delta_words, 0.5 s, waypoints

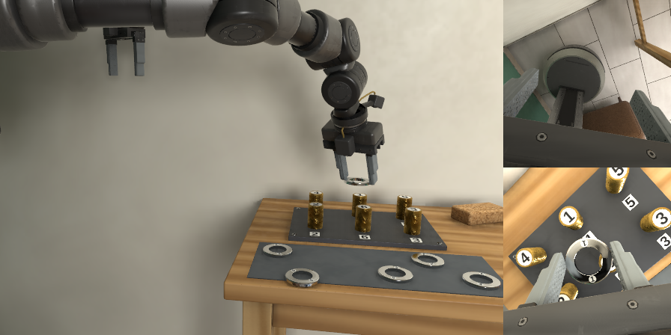R 225 202 886, 25 91 34, 79 1 -62, 54. L -299 -10 1058, 0 100 0, 71 0 -70, 110. Camera 319, 0 21 98, 100 -1 0

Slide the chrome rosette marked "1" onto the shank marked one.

R right 25 away 64 cw 9 tipright 1 close 11 L up 1
